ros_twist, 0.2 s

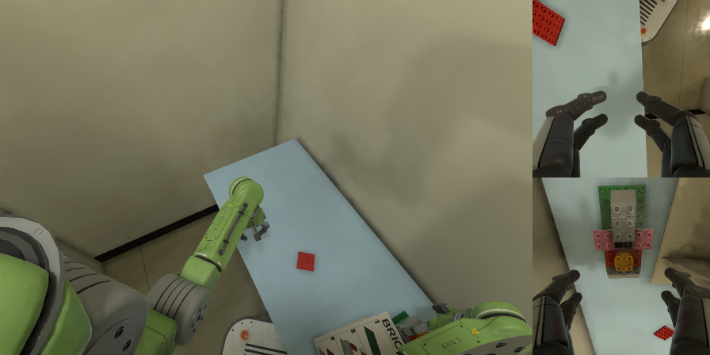R 234 -419 135, 7 5 -100, -59 81 0, 116, tips 18 -65 147, 18 68 147, -18 67 147, -18 -67 147. L 433 125 127, 0 0 -100, -49 87 0, 40, tips 19 28 146, 18 -28 146, -18 -27 146, -18 28 146. Base. Camera 103 12 936, 57 10 -81, 17 -99 0

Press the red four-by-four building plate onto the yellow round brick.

right_twist: {linear: {x: 0.138, y: 0.040, z: -0.007}, angular: {x: 0.00, y: 0.00, z: 0.00}}
right_gripper: {position: 0.100}
right_thumb: {thumb_x: 0.000, thumb_y: 0.018, thumb_z: -0.004}
right_index: {index_x: 0.000, index_y: -0.031, index_z: -0.003}
right_middle: {middle_x: 0.000, middle_y: -0.030, middle_z: -0.003}
right_ring: {ring_x: 0.000, ring_y: 0.031, ring_z: -0.003}
left_twist: {linear: {x: 0.000, y: 0.000, z: 0.000}, angular: {x: 0.00, y: 0.00, z: 0.00}}
left_gripper: {position: 0.040}
left_thumb: {thumb_x: 0.000, thumb_y: 0.000, thumb_z: 0.000}
left_index: {index_x: 0.000, index_y: 0.000, index_z: 0.000}
left_middle: {middle_x: 0.000, middle_y: 0.000, middle_z: 0.000}
left_ring: {ring_x: 0.000, ring_y: 0.000, ring_z: 0.000}
cmd_vel: {linear: {x: 0.000, y: 0.000}, angular: {z: 0.00}}
